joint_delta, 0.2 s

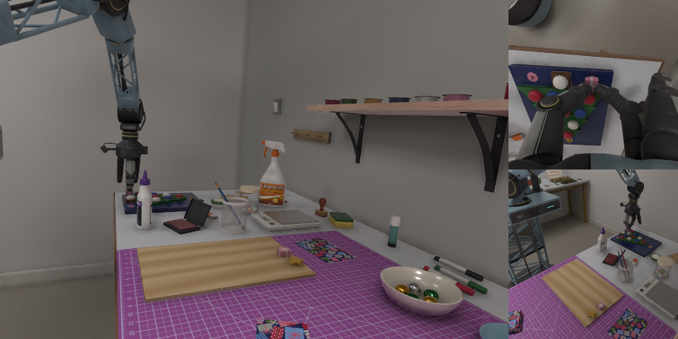R joints -39 54 22 88 -26 43 -14, 499 601 66, -1 -1 -100, 6 100 -1, 3, tips 0 -15 176, 30 106 172, 0 12 178, -30 103 173. Torso joints 520. Camera 329 -695 344, 48 86 -15, 88 -48 7

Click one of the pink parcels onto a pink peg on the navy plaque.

R499504498499499497501497t500508497i500502499m500488495r500505497
